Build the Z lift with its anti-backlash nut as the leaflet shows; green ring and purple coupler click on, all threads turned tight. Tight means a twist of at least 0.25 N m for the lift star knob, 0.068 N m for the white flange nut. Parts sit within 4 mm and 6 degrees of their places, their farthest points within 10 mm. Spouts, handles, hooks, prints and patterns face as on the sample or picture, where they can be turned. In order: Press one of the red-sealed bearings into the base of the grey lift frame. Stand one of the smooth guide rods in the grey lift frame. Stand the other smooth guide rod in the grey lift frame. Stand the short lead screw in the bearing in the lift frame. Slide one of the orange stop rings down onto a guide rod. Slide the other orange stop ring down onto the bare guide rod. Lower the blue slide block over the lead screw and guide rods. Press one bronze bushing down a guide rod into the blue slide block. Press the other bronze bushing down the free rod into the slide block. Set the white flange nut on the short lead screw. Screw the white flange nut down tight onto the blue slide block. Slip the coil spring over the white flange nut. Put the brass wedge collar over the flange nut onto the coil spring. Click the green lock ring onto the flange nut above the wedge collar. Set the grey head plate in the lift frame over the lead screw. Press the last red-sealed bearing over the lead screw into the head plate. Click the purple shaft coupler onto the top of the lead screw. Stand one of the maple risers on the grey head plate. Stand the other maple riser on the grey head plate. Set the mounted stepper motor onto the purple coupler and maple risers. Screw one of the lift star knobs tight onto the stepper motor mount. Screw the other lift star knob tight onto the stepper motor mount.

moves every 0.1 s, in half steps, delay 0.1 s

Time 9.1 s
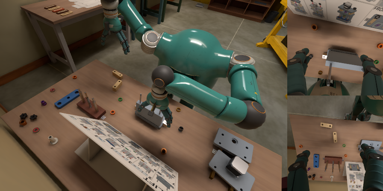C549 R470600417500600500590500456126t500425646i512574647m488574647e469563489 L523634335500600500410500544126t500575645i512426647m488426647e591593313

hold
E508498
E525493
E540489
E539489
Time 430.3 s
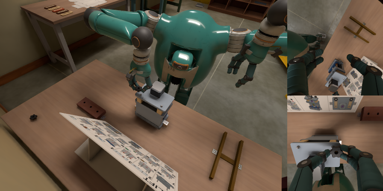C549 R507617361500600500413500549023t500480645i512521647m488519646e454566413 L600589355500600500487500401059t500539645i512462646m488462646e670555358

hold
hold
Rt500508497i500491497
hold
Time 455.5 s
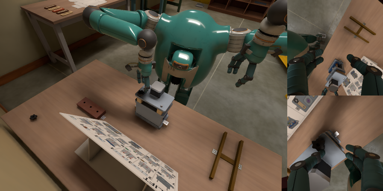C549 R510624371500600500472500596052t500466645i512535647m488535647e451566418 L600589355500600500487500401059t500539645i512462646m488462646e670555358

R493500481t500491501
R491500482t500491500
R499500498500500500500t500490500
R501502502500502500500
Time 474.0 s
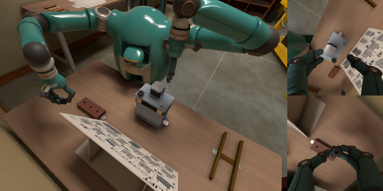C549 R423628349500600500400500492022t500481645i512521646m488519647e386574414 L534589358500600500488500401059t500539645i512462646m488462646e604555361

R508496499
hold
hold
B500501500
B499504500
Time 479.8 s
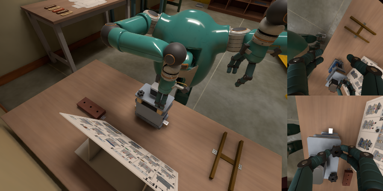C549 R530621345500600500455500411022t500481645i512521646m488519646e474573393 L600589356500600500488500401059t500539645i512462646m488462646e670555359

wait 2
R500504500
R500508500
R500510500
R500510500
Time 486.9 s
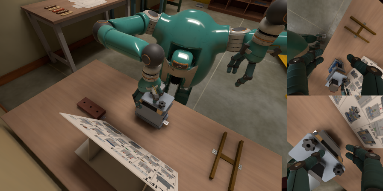C549 R514623345500600499405500468053t500465645i512535646m488535646e464574401 L600589356500600500488500401059t500539645i512462646m488462646e670555359

hold
R500500500
hold
R511500502
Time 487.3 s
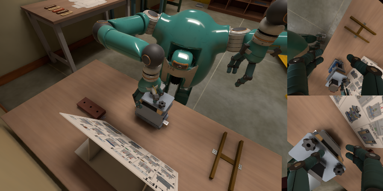C549 R514623345500600500405500468053t500464645i512535646m488535646e464574401 L600589356500600500488500401059t500539645i512462646m488462646e670555359

R531500504
R544500503
R540500500
R537500491
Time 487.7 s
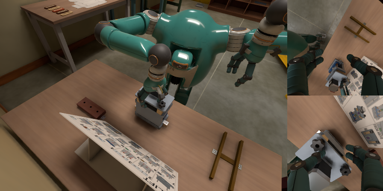C549 R521624347500600501405500468049t500469645i512535646m488535646e467574398 L600589356500600500488500401059t500539645i512462646m488462646e670555359

R533498475t500494501
R526498461t500493501
R509500454
R491500463
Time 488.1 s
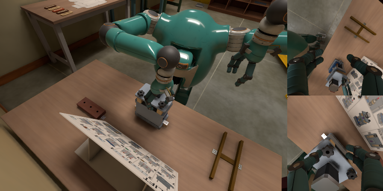C549 R526624341500600500405500468058t500459646i512535646m488535646e473574394 L600589356500600500488500401059t500539645i512462646m488462646e670555359

R478498474t500503500
R468498477t500505500
R459500475t500508500
R449500489t500509499
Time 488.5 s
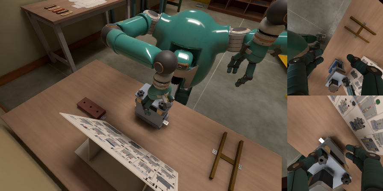C549 R522624336500600500405500468059t500458646i512535646m488535646e474574393 L600589356500600500488500401059t500539645i512462646m488462646e670555359

R447500517
R464500541t500501500
R493500556t500499500
R520500548e481492518
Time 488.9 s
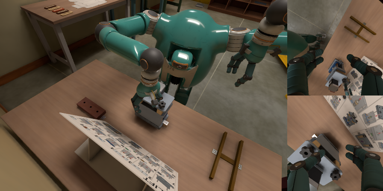C549 R513623342500600499405500468053t500465645i512535646m488535646e465574400 L600589356500600500488500401059t500539645i512462646m488462646e670555359

R537502527
R545500507
R540500500
R538500486t500496501
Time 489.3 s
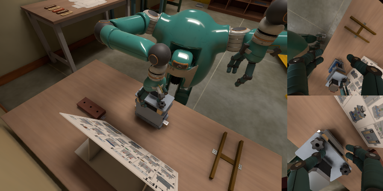C549 R520624347500600500405500468051t500467645i512535646m488535646e466573399 L600589356500600500488500401059t500539645i512462646m488462646e670555359

R532500476t500496501
R519500465
R505500460
R491500463t500503499
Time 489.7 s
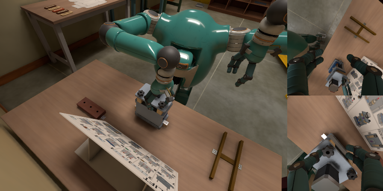C549 R526624341500600500405501468059t500459646i512535646m488535646e473573394 L600589356500600500488500401059t500539645i512462646m488462646e670555359

R479500471t500505499
R468500476t500507499
R457500475
R447500489t500510499
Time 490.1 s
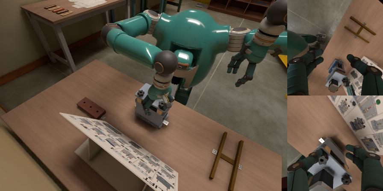C549 R522624336500600500405500468057t500460646i512535646m488535646e474573393 L600589356500600500488500401059t500539645i512462646m488462646e670555359

R446498515t500504500
R465500538t500499500
R492502554
R520500548
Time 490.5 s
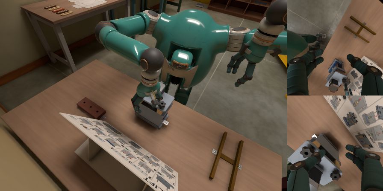C549 R513624342500600500405500468053t500465645i512535646m488535646e465573400 L600589356500600500488500401059t500539645i512462646m488462646e670555359

R537500527
R543500508
R540500500
R534500494t500496501
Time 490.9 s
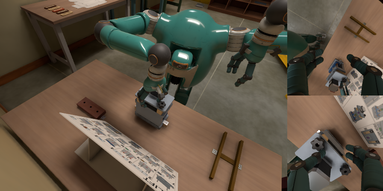C549 R521624347500600500405500468051t500467645i512535646m488535646e467573398 L600589356500600500488500401059t500539645i512462646m488462646e670555359

Rt500496501
hold
hold
hold
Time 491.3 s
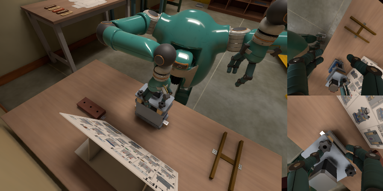C549 R523623346500600500405500468056t500462646i512535646m488535646e469573397 L600589356500600500488500401059t500539645i512462646m488462646e670555359

R509500484
R518500472t500502500
R510500464t500503500
R499500462t500505500
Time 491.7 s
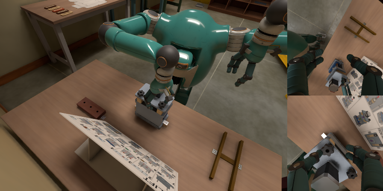C549 R526623343500600500405500468058t500460646i512535646m488535646e471573395 L600589356500600500488500401059t500539645i512462646m488462646e670555359

R483500466
R473500472t500507499
R461500476t500508499
R451500482t500509498
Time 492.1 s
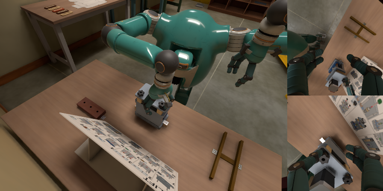C549 R523623336501600500405501468058t500460646i512535646m488535646e474573393 L600589356500600500488500401059t500539645i512462646m488462646e670555359

R448500502t500506499
R453500528t500501500
R477502549t500497501
R507502553
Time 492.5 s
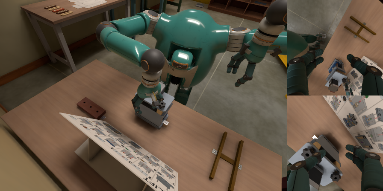C549 R513624341500600500405500468051t500467645i512535646m488535646e466574399 L600589356500600500488500401059t500539645i512462646m488462646e670555359

R530500536
R542500517
R544500503
R540500494
